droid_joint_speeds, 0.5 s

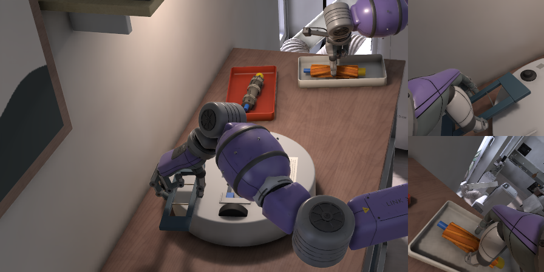R joints 114 75 -78 103 -127 102 -76, 494 -478 40, 0 3 -100, 14 -99 -3, 28, tips 15 17 125, 15 76 125, 6 44 74, -10 40 66. L joints 126 44 -75 86 60 -83 51, 664 232 138, 0 0 -100, -98 -20 0, 54, tips 15 -12 125, 24 -81 125, 6 -81 125, -11 -43 56. Torso joints 286. Base. Camera 152 1186 1064, 34 -73 -59, -93 -35 -11

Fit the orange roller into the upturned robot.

[-0.03, 0.00, -0.01, 0.00, -0.01, -0.04, 0.02, 0.82, 0.000, 0.007, -0.001, 0.000, -0.011, 0.000, 0.000, 0.000, 0.000, 0.000, 0.000, 0.000, 0.00, 0.00, 0.00, 0.00, 0.00, 0.00, 0.00, 0.59, 0.000, 0.000, 0.000, 0.000, 0.000, 0.000, 0.000, 0.000, 0.000, 0.000, 0.000, 0.000, 0.000, 0.000, 0.000, 0.000]
